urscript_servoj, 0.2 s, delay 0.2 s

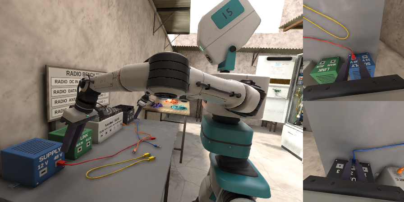R joints 66 51 -59 62 68 -69 7, 651 -456 52, 41 0 -91, 0 100 0, 13. L joints 105 46 -113 78 91 -61 32, 641 320 122, 38 -1 -92, 1 100 -1, 31. Torso joints 381. Base. Camera 230 774 397, 22 -96 -14, -97 -24 8
servoj([1.1486, 0.8828, -1.0262, 1.0745, 1.1914, -1.2078, 0.1192]) # right
rq_move(229) # right
servoj([1.8282, 0.7961, -1.9702, 1.3559, 1.5959, -1.0615, 0.5644]) # left
rq_move(194) # left
set_torso([0.381])
set_base([0.000, 0.000, 0.0000])

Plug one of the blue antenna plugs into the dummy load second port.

servoj([1.1679, 0.8459, -1.0263, 1.0110, 1.1877, -1.2062, 0.0890]) # right
rq_move(255) # right
servoj([1.8287, 0.7966, -1.9702, 1.3569, 1.5956, -1.0617, 0.5649]) # left
set_base([0.000, 0.000, -0.0005])
